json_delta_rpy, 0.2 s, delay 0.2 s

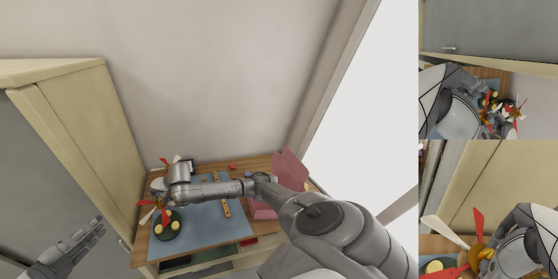R 559 -69 1044, 2 3 -100, 83 55 3, 4, tips 17 37 122, 19 64 123, 7 49 68, -11 47 60. L 466 114 1212, 54 -84 -1, -45 -30 84, 104, tips 9 10 133, 25 -112 135, 6 -113 135, -11 -113 131. Base. Camera 129 -49 1626, 69 -45 -56, -55 -84 0

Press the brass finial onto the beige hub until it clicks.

{"right": {"position": {"x": 0.2, "y": 0.2, "z": -1.8}, "rotation": {"roll": -0.3, "pitch": 0.0, "yaw": 4.2}, "grip": 0.00}}
